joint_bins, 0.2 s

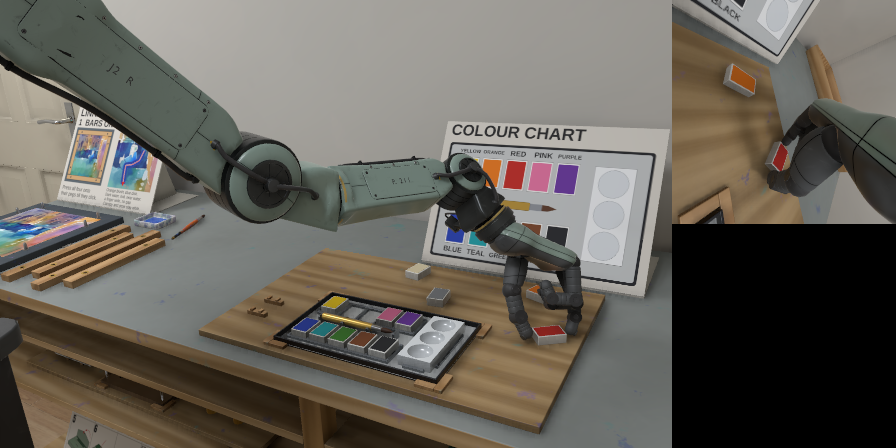R joints 45 37 46 -40 -63 33, 473 -566 854, -40 -11 -91, 28 -96 -1, 31, tips 20 22 148, 20 91 150, 8 53 89, -13 48 79. Torso joints 738. Camera -428 -471 1348, 91 23 -33, 21 -97 -8

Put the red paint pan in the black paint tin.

128 128 128 128 128 128 66 128 129 128 128 126 128 128 128 128 128 128 128 128
